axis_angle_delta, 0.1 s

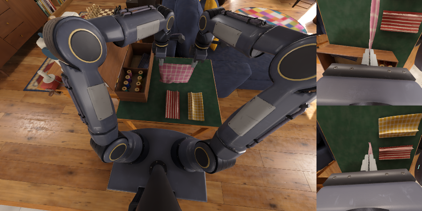R 515 -144 220, 9 0 -100, -100 0 -9, 2. L 513 37 219, 10 0 -100, -100 -1 -10, 2. Base. Head 6 64. Camera 34 6 655, 43 4 -90, 10 -99 0

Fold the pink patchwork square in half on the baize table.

right position: -0.4 1.4 0.0; rotation: 0.14 -0.96 0.23 0.4; gripper: 0.3
left position: -0.4 1.4 0.0; rotation: -0.49 0.40 -0.78 0.4; gripper: 0.3
base: 0.0 0.0 0.0
